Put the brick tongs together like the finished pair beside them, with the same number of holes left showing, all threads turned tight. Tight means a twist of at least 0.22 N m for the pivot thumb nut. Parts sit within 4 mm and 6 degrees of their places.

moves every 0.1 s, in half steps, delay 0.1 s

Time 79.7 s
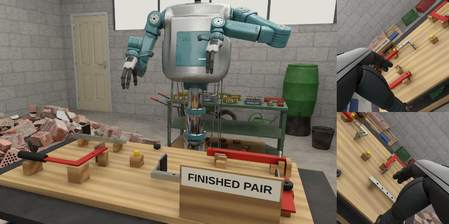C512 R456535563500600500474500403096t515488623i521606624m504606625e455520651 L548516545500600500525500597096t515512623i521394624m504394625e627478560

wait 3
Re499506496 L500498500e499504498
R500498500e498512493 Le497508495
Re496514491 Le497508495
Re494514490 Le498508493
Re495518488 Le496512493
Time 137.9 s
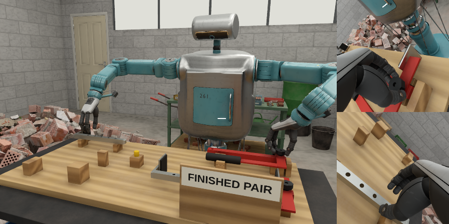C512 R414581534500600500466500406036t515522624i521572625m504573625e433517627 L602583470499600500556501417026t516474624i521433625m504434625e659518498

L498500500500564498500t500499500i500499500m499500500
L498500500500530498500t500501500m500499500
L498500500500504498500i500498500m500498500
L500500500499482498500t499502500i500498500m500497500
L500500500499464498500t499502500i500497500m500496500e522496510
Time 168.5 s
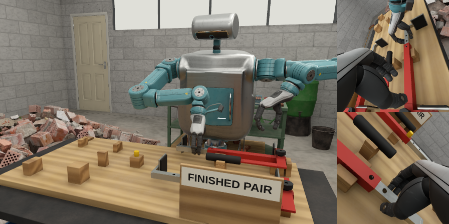C512 R532591495503600507469507405029t515524624i521568625m504568625e470546542 L593564482500600500599500517041t515481625i521425625m504426626e680512518

R500496500t500499500i500502500m500503500
R500480500
R498460500
R484440498500498502500
R462432494500496502500
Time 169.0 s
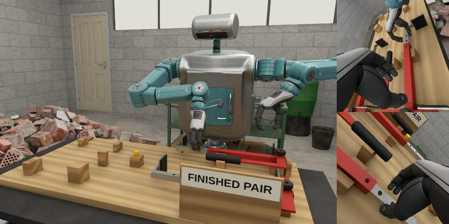C512 R531585495502600507469507405034t515523624i521571625m504572625e470544541 L593564482500600500599500517041t515481625i521425625m504426626e680512518

R433450489498494500500e445464523
R407478482498494501500e427474543
R396494479496494501500e426484555
R393498481496492501500e430488563
R393498481498492501500e437488562
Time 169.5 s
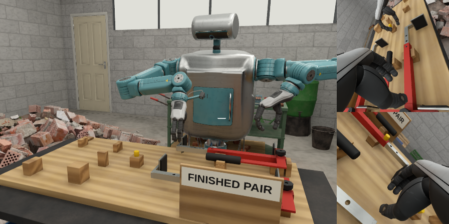C512 R510577491501600504475504403034t515523624i521571625m504572625e455537549 L593564482500600500599500517041t515481625i521425625m504426626e680512518

R393498481498492501500e445486560
R394498479496492501500e454486560
R396498479496494501500
R405506484498494501500
R419514485498494501500
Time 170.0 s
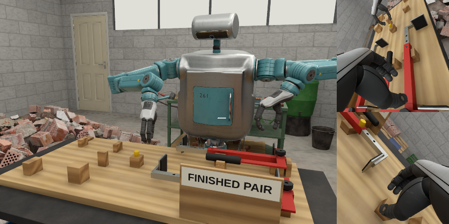C512 R481576485500600501482501402034t515523624i521571625m504572625e441534565 L593563482500600500599500517041t515481625i521425625m504426626e680512518

R451524490
R480530497
R496520499
R500508500
hold
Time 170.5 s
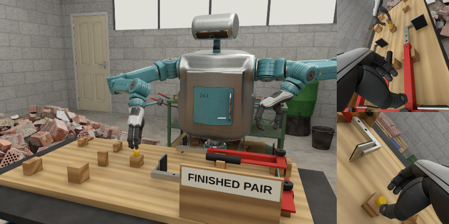C512 R472582484499600501484500401034t515523624i521571625m504572625e438535571 L593564482500600500599500517041t515481625i521425625m504426626e680512518

hold
R500512500498500500500
R500524500499500498500
R500528502
R501528502t500502500i501498500m500498500
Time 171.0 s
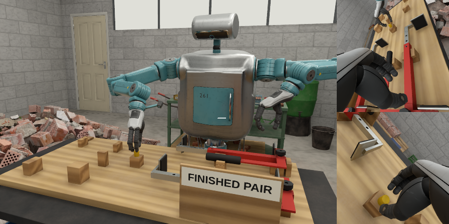C512 R472585484500600500484500401034t515523624i521571625m504572625e439536571 L593563482500600500599500517041t515481625i521425625m504426626e680512518

R502524500t500508500i501492500m500492500
R500518500t500511500i500489500m500489500
R500512500t500501500i500499500m501500500
Rt501507498i499496498m500498499
Rt500502500i500497500m500496500
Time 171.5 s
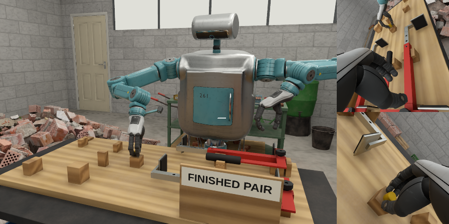C512 R472590484500600500484500401020t515530624i521564625m504565625e439539572 L593563482500600500599500517041t515481625i521425625m504426626e680512518

Ri500496500m500496500
Rt500498501i500503501m500496501
Rt500503499i500499499m500500499
Rt501509497i500494498m500497498
Rt501511497
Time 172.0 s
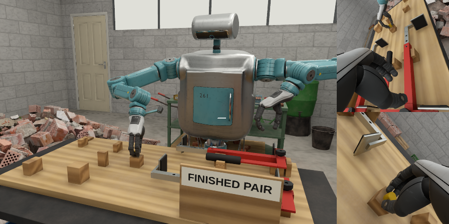C512 R472590484500600500484500401015t515532624i521562625m504563625e439539572 L593563482500600500599500517041t515481625i521425625m504426626e680512518

Rt501507498i500495499
Rt500508498
Ri499495498
Rt500509497i499493498m500495499
R500496500
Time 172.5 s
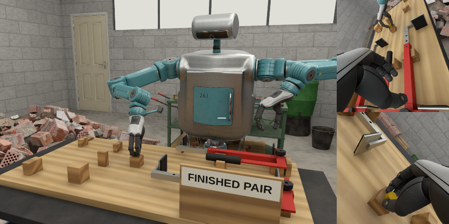C512 R472590484500600500484500401013t515534623i521560625m504562625e439539572 L593563482500600500599500517041t515481625i521425625m504426626e680512518

R500480500
R500460500e495478497
R502442500e493470496
R506432500e496470493
R526436503e502478484
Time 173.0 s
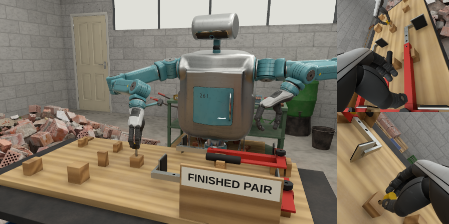C512 R473581484500600500484500401012t515534623i521560625m504562625e438535571 L593563482500600500599500517041t515481625i521425625m504426626e680512518

R550450505e508484475
R577474507e518494463
R595490510
R602498512
R603498510t501512496i500493497
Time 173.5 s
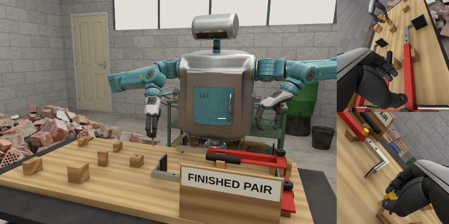C512 R491572486500600500484500401012t515534623i521559625m504561625e442532563 L593563482500600500599500517041t515481625i521425625m504426626e680512518

R605500510t502514496i500492497m501495498
R605500510t502515495i500491497m501494498e557506438
R605500510t501513496i499492498m501495498e563502440
R605500510t501515495i499491497m500494497e569502441
R605500510
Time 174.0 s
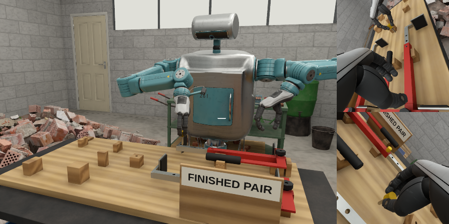C512 R519571488500600500484500401012t515534623i521559625m504562625e456534547 L593563481500600500599500517041t515481625i521425625m504426626e680512518

R603500510
R595500510t502515495
R580504508
R552514507
R526522503t501512496i499493497m501495498
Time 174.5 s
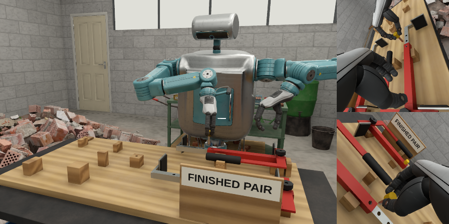C512 R544572491500600500484500401011t515534623i521559625m504562625e476536535 L593563482500600500599500517041t515481625i521425625m504426626e680512518

R508516500t501509497i499495498
hold
hold
Rm500496498
hold
hold
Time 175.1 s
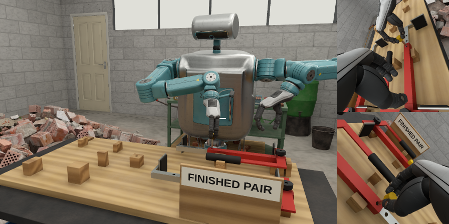C512 R545575491500600500484500401012t515534623i521559624m504562625e479538534 L593563482500600500599500517041t515481625i521425625m504426626e680512518

R500502500
R500504500498500500500
R500506498
R500508498498500501500
R500510500
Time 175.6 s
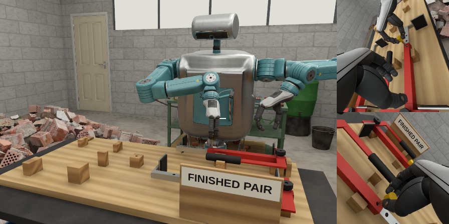C512 R545575491501600499484499401012t515534623i521559624m504562625e479538535 L593563482500600500599500517041t515481625i521425625m504426626e680512518

R500510502
R500510500
R500510500
R500510500e498498501
R500510500
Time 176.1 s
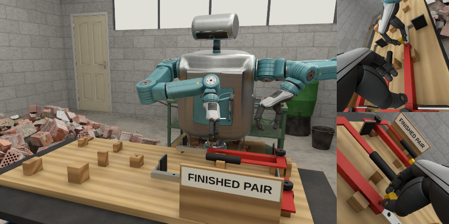C512 R546578491500600498484498401012t515534623i521559624m504562625e479540535 L593563482500600500599500517041t515481625i521425625m504426626e680512518

R500510500
R500512500
R498510500
R500510500
R500510500
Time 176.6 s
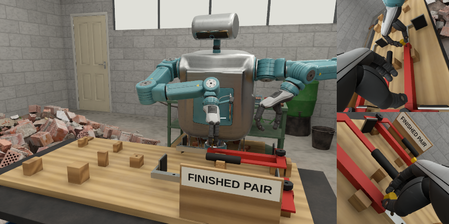C512 R545581491500600498484498401012t515534623i521559624m504562625e479540535 L593564481500600500599500517041t515481625i521425625m504426626e680512518

R500510500
R500510500
R500510500
R500512500
R500512500
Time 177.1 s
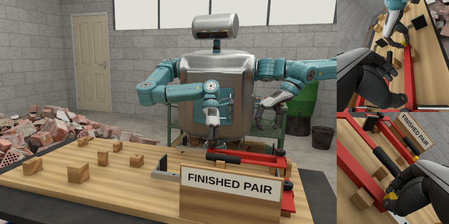C512 R546584491500600498484498401012t515534623i521559624m504562625e479542536 L593563482500600500599500517041t515481625i521425625m504426626e680512518

R500508500
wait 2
Rt500505499i500497499m500498500
Rt500499500i500499500m500499500
Ri500501500m500501500
Rt500498500i500502500m500502500
Rt500498500i500503500m500503500
Rt500497500i500503500m500503500
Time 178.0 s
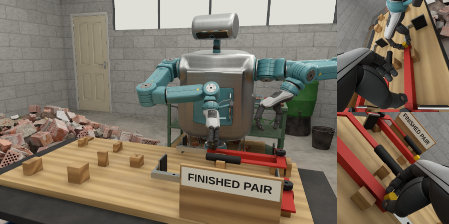C512 R546585491500600498484498401016t515532624i521561625m504563625e479543536 L593563482500600500599500517041t515481625i521425625m504426626e680512518

Rt500494500i500507500m500505500
hold
Rt500496501i500505501
Rt500498501
R500492500t500495500i500504500m500504500
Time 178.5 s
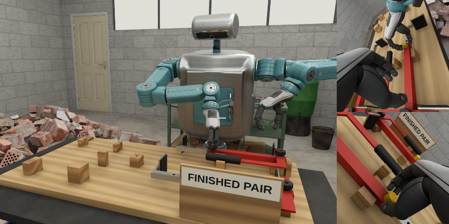C512 R546585491500600498484498401028t515526624i521568625m504569625e479543536 L593563482500600500599500517041t515481625i521425625m504426626e680512518

R500476500t500496500
R498456501i500503500
R495436505e494466490
R486428515500504500500e486456490
R470428527502508500500e472436495
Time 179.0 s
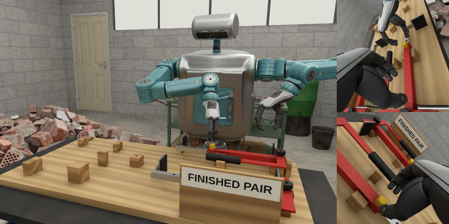C512 R545575492500600498483498401036t515522624i521572625m504572625e478539535 L593564482500600500599500517041t515481625i521425625m504426626e680512518

R460438537502508499500e460422502
R459450541502508499500e456420509
R464466536502508500500e464432511
R473476524502506500500e477444511
R484486514502504500500e486464507
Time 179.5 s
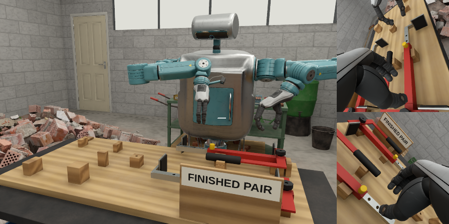C512 R535561501501600499476499403036t515521624i521572625m504573625e469520536 L593563482500600500599500517041t515481625i521425625m504426626e680512518

Re495484503
hold
R500500500
hold
hold
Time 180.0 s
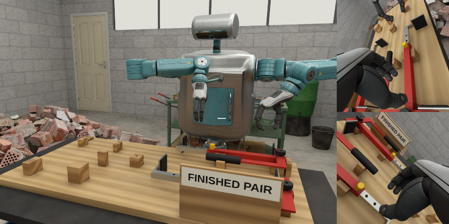C512 R534560502501600499475500403036t515521624i521572625m504573625e467515537 L593563482500600500599500517041t515481625i521425625m504426626e680512518

hold
hold
hold
hold
hold
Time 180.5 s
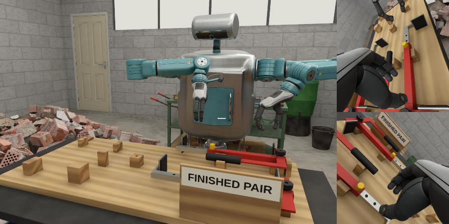C512 R534560502500600500475500403036t515521624i521572625m504573625e467515537 L593563482500600500599500517041t515481625i521425625m504426626e680512518

done
